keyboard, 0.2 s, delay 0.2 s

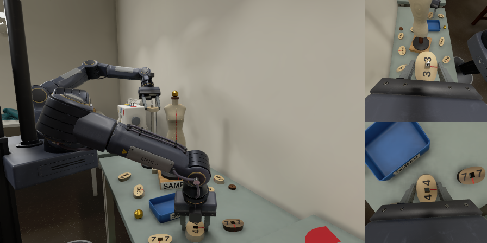R 35 412 581, 2 94 34, 100 0 -5, 55. L -156 118 1126, 24 75 -62, -93 0 -37, 58. Base. Camera 429, 0 17 99, 100 0 0

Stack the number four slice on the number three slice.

R> x3 L> a1 f44 x3
